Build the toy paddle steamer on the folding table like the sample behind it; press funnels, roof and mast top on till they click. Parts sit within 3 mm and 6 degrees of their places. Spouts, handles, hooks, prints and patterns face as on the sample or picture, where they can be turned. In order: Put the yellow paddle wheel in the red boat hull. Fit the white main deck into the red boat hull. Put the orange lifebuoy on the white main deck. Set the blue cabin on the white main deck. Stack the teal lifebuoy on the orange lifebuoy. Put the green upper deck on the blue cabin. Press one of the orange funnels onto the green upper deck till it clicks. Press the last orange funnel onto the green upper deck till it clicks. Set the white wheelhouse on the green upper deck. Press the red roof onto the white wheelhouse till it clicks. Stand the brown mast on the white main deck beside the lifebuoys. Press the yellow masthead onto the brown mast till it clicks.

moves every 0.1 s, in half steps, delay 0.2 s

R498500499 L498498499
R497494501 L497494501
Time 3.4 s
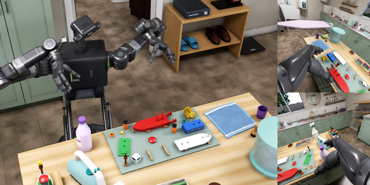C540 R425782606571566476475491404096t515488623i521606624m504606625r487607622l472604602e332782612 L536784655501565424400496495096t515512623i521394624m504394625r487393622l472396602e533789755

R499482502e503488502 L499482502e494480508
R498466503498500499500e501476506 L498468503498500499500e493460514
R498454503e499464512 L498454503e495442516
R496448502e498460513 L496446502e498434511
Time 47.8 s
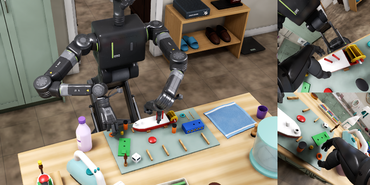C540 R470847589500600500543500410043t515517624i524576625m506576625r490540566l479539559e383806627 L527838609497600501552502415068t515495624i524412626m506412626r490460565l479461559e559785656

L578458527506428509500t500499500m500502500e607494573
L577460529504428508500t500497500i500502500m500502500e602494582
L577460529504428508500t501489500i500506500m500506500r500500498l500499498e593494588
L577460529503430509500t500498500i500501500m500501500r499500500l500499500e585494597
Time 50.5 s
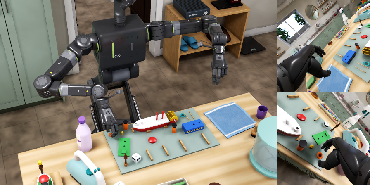C540 R470848589500600499544500410043t515517624i524576625m506576625r490540566l479539559e382806628 L605799634497594465509535593060t515490624i524416626m506416625r490460566l479461560e611779749

hold
hold
R499510497
R501520496t500503500i500498500m500498500
R499526497501500498500t500504500
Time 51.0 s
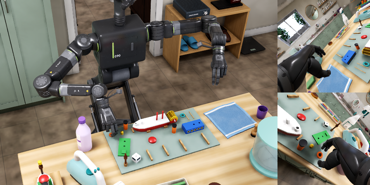C540 R470848590500600499544500410043t515517624i524576625m506576625r490540566l479539559e382806628 L604799634497594465509535593060t515490624i524416626m506416625r490460566l479461560e611779749

R498522499t500502500
R497514501t500503500i500499500m500498500
Rt499500500m501500500
Rt500502500i500498500m500497500
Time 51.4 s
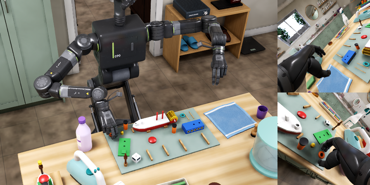C540 R470853589500600500544500410039t515520624i524574625m506574625r490540566l479539559e382808629 L604799634497594466509535593060t515490624i524416626m506416625r490460566l479461560e611779749

Rt500507500i500492500m500492500
Rt500511500i500489500m500489500
Rt500505499i500499499m500499499
Rt501511498i499497499m500497499r500501498l500501498
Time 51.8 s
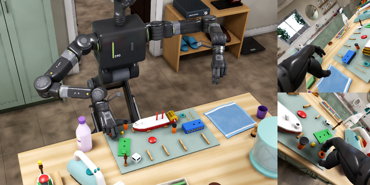C540 R470853589500600500543500410036t515521624i524573625m506572625r490540566l479539559e382808629 L604799634497594465509535593060t515490624i524416626m506416625r490460566l479461560e611779749

Rt501513497i499496499m500496498r500500497l501500497
R498502499r500500497l501500497
R500494500r500500497l501500497
R504484501i499494498m500495498r500500497
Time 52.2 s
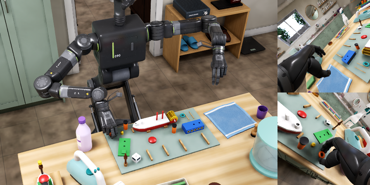C540 R470853589500600500544500410024t515527624i523567625m506566625r490540564l479539558e382808629 L604799634497594465509535593060t515490624i524416626m506416625r490460566l479461560e611779749

R516464505r500500497l500500498
R531450511500498500500r500500497l500500498e530486477
R551442517500496500500e548486467
R568442524500496500500i500495499r500501497l500501498e566490462 L500500500
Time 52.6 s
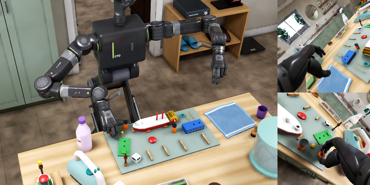C540 R472850590500600500543500410023t515528624i523566625m506566625r490540561l479539555e383808628 L604799634497594466509535593060t515490624i524416626m506416625r490460566l479461560e611779749

R581448527500496500500
R587458529500494500500
R590474531500494500500
R589484532500494500500r500501499l500501499
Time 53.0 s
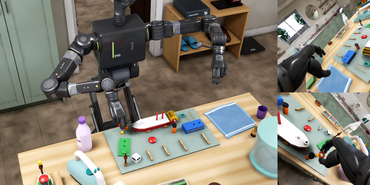C540 R485839594500600500546500411023t515528624i524566625m506565625r490540557l479540552e395806621 L604799634497594465509535593060t515490624i524416626m506416625r490460566l479461560e611778749

R581496530500494500500
R567506525500496500500e567502489
R542514516r499502499l500501499
R521516509498498499500
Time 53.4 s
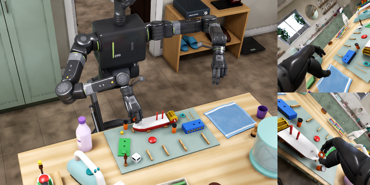C540 R504835600500600500550500413023t515528624i524566625m506565625r490541557l478541551e414807615 L605799634497594466509535593060t515490624i524416626m506416625r490460566l479461560e611778749

R505512503
hold
hold
hold
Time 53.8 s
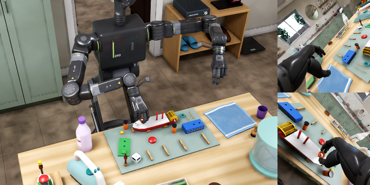C540 R510838602500600500551500414023t515528624i524566625m506565625r490543556l478542550e420808615 L604799634497594466509535593060t515490624i524416626m506416625r490460566l479461560e611778749

R498504499502500497500 L488514490502494501500t500503500i500498500m500497500
R497510498503500495500 L474534473503488502500
R497518498 L458554458505482503500i500498500
R496520499501500498500 L450568448504478505500
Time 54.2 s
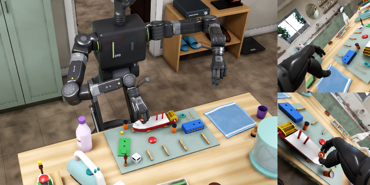C540 R510839602501600501551500414023t515528624i524566625m506565625r490543556l478542550e420808615 L603801632498594466506534594062t515491625i524415626m506415625r490460566l479461560e611778748

R497520501 L448574444503476507500
R497514501 L449576442503474507500e504504426
R499506502 L448574444501474506500
Rt500508498i499496499m500496499 L447576443501474506500
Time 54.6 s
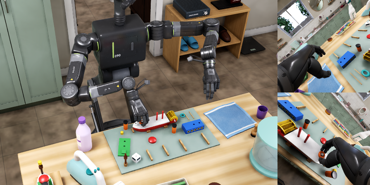C540 R510843602502600501551500414023t515528624i524566625m506565625r490543556l478542550e418810616 L594815621499595469490531595065t515493625i524414626m506413625r490460566l479461560e613779737

Rt500503500i500499500m500499500 L448576444501474506500
Rt500499500i500501500m500501500 L453570445501474506500
Rt500499500i500501500m500501500 L459558454499478504500
Rt500498500i500502500m500502500 L467544466499484504500
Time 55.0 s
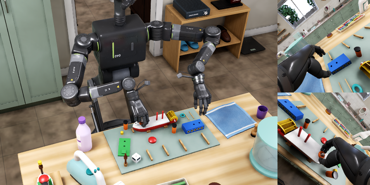C540 R510844602502600501551500414025t515527625i524567625m506566625r490543556l478542550e418811616 L584832610500596470472529592065t515493624i524414626m506413625r490460566l479461560e612783720

Rt500498500i500503500m500503500 L482522483
R497492501t500494500i500506500m500506500r500499501l500499501
R486474496498498499500t500493500i500506500m500507500r500499502l501497503
R471452490497496498500r500498506l500499504 L499498502
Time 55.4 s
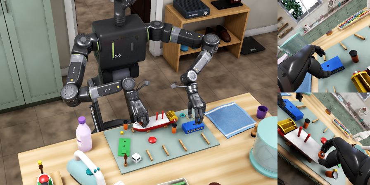C540 R510844602502600501551500414029t515525625i524569625m507568625r490543556l478542550e418811616 L578840603501596471463528589065t515493624i524414626m506413625r490460566l479461560e609789708

R443430477493492496500r500499504l501498504 L497498501
R421414467490490493500t500499500l501499505
R405406459487488491500r500498503e396448515
R399402457487488491500r500498503l500500504
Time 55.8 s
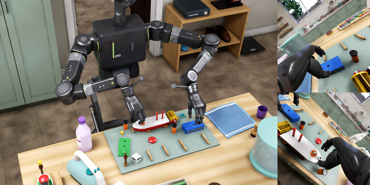C540 R502833598504600498554496416042t515518625i524575625m507575625r490541561l478539555e412807616 L578840603501595470463528588065t515493624i524414626m506413625r490460566l479461560e608789708

R397402456487486491500r500499503l500500502
R399404457485486490500r500500502
R399406457485486490500
R397404456487488491500r500501501
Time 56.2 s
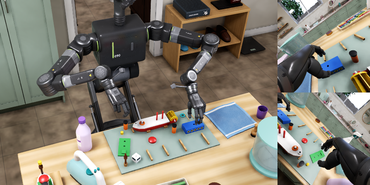C540 R482813589511599489561484423042t515518625i524575625m507575625r490539564l478539559e390797621 L578840603501595470463528588065t515493624i524414626m506413625r490460566l479461560e608789708

R397404456488488490500r500501501
R403408458488486490500r500501501
R418422465489488491500
R436438474493492493500
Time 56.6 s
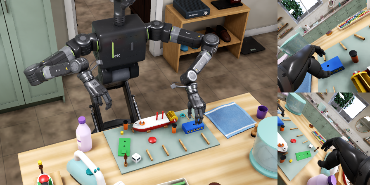C540 R461794579520596481566472431042t515518625i524575625m507575625r490540565l478539559e372790632 L578840603501595470463528588065t515493624i524414626m506413625r490460566l479461560e608789708

R464466486495496497500
hold
hold
hold
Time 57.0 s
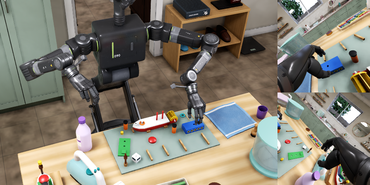C540 R450783574525594477569466436042t515518625i524575625m507575625r490540566l478539559e366787638 L578840603501596470463528588065t515493624i524414626m506413625r490460566l479461560e608789707

hold
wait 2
R502496504 L502496504
hold
hold
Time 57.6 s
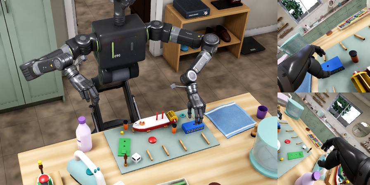C540 R450784574525594477569466436042t515518625i524575625m507575625r490540566l478539559e366787638 L578840603501596470463528589065t515493624i524414626m506413625r490460566l479461560e608789707

R501498503
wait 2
L502514501e499500497
Re495496504 L502528501498498499500
L499540502
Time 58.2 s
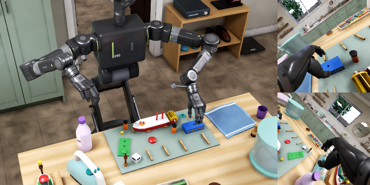C540 R451783574525594477569466436042t515518625i524575625m507575625r490540566l478539559e366787638 L578840603501596470463528588065t515493624i524414626m506413625r490460566l479461560e609789708

L499544502t500498500i500502500m500503500
L501536503t500495500l500500499
L501524503498500499500t500498500m500502500
L501510503t500494500i500503500m500503500
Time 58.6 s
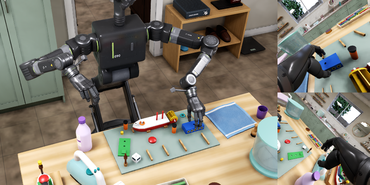C540 R450783574525594477569466436042t515518625i524575625m507575625r490540566l478539559e366786638 L578847603501595470462528588064t515493624i524414626m506413625r490460566l479461560e608792707

Lt500501500i500501500m501500500l501500500
Lm500499500
Lt500496500i500504500m500505500
Lt500491500i500510500m500511500
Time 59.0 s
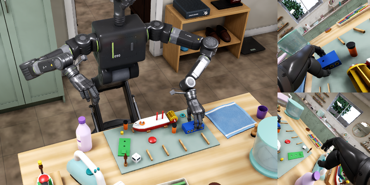C540 R450783574525594477569466436042t515518625i524575625m507575625r490540566l478539559e366786638 L578850603502595469462529588057t515488624i524417626m507417625r490460566l479461559e608794707

R501498503 Lt500497500i500501500m500501500
Lt501490499i500503500m500502499r500500498l500500499
Lt501482497i499506499m500506498r500500497l500500497
Lt501479496i499510498m500510497
